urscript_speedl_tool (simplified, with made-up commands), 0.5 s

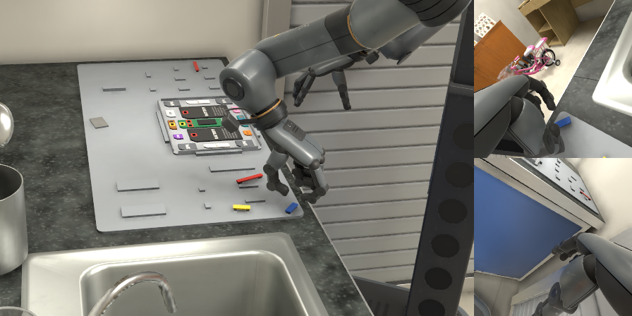R 244 779 1733, 0 100 0, -99 0 16, 96, tips 17 -13 122, 29 106 123, 6 107 125, -18 107 121. L 134 698 1153, 0 100 1, -95 0 32, 11, tips 18 -27 108, 26 -66 109, 6 -44 75, -13 -40 67. Camera 1546, 2 48 88, 100 -5 0

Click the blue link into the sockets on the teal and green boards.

right: speedl(in_tool([0.000, 0.000, 0.000, 0.00, 0.00, 0.00]), a=5)
right: rq_move(0)
right: set_thumb([0.000, 0.000, 0.000])
right: set_index([0.000, 0.000, 0.000])
right: set_middle([0.000, 0.000, 0.000])
right: set_ring([0.000, 0.000, 0.000])
left: speedl(in_tool([0.002, 0.001, 0.038, 0.00, 0.00, 0.00]), a=5)
left: rq_move(250)
left: set_thumb([0.000, -0.011, 0.000])
left: set_index([0.000, 0.019, 0.000])
left: set_middle([0.000, 0.000, 0.000])
left: set_ring([0.000, 0.000, 0.000])
